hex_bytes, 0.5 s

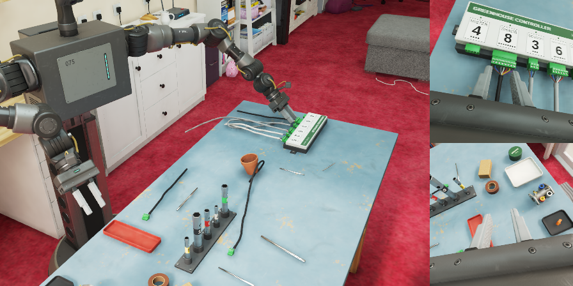R -345 766 927, 52 71 -48, -68 0 -74, 33. L 336 935 1735, 63 70 -35, -48 0 -88, 32. Base. Camera 966, -1 52 85, 100 2 0

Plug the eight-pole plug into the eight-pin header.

800800800800800800B3A85D801867800800800B527FF800802
